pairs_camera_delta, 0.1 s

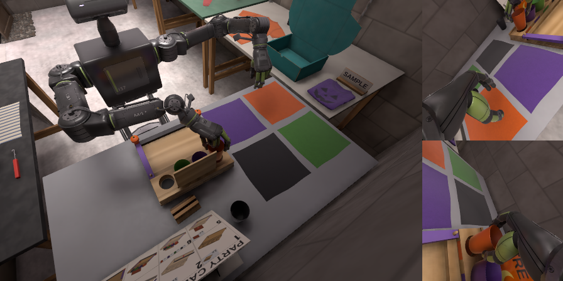R 18 24 720, 19 78 60, 96 -1 -29, 55, tips 15 12 125, 24 80 125, 7 83 125, -10 43 56, -22 42 51. L 205 -281 892, -2 56 83, -21 -81 54, 56, tips 15 -11 125, 24 -82 125, 6 -82 125, -10 -41 66, -21 -39 60. Base. Camera 725, 1 -56 -83

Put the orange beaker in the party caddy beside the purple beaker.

R: position x=+0 y=+3 z=+4 grip=-15 thumb thumb_x=+1 thumb_y=+9 thumb_z=+0 index index_x=+0 index_y=-4 index_z=+0 middle middle_x=+0 middle_y=-4 middle_z=-1 ring ring_x=+0 ring_y=+0 ring_z=+0 little little_x=+1 little_y=-1 little_z=+0 | L: position x=+0 y=+0 z=+0 grip=-1 thumb thumb_x=+0 thumb_y=+0 thumb_z=+0 index index_x=+0 index_y=+0 index_z=+0 middle middle_x=+0 middle_y=+0 middle_z=+0 ring ring_x=+0 ring_y=+0 ring_z=+0 little little_x=+0 little_y=+0 little_z=+0
